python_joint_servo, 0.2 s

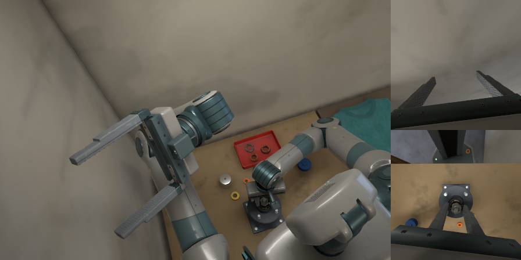R joints 49 19 -80 136 -122 113 128, 326 -39 159, 0 0 -100, 36 93 0, 44. L joints 91 0 -26 125 -111 -83 -166, 238 323 946, -36 88 30, -60 3 -80, 128. Torso joints 857. Camera -9 213 1379, 53 -12 -84, -45 -88 -16
right.servo_j([0.857, 0.336, -1.398, 2.374, -2.130, 1.971, 2.230])
right.gripper.move(0.044)
left.servo_j([1.586, -0.005, -0.450, 2.185, -1.941, -1.446, -2.895])
left.gripper.move(0.128)
torso.move(0.857)

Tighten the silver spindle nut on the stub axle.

right.servo_j([0.926, 0.342, -1.469, 2.373, -2.102, 1.904, 1.892])
